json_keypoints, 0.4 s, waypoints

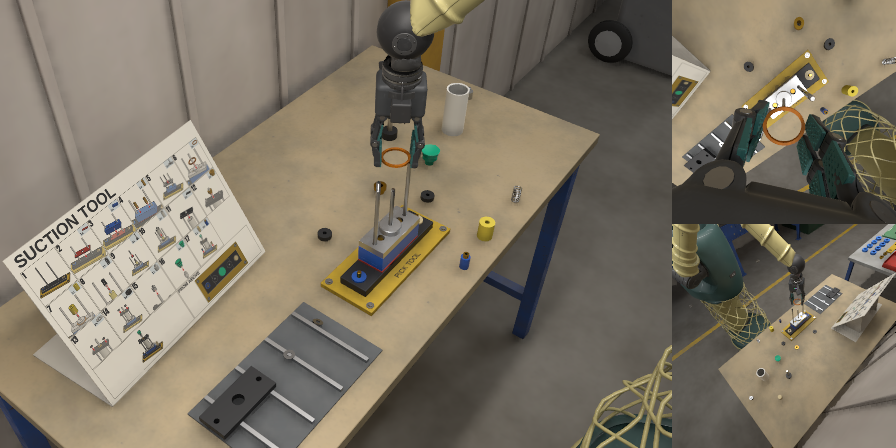R 734 -29 270, 0 0 -100, -96 -29 0, 49. Base. Camera 501 951 1058, 24 -68 -69, -94 -34 1
{"arm": {"points": [734.1, -28.5, 390.3, 767.1, -19.0, 270.3, 700.9, -39.1, 270.4]}, "base": [0.0, 0.0, 0.000]}

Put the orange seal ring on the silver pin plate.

{"arm": {"points": [734.2, -28.7, 288.7, 762.8, -20.1, 168.7, 705.7, -37.4, 168.7]}}
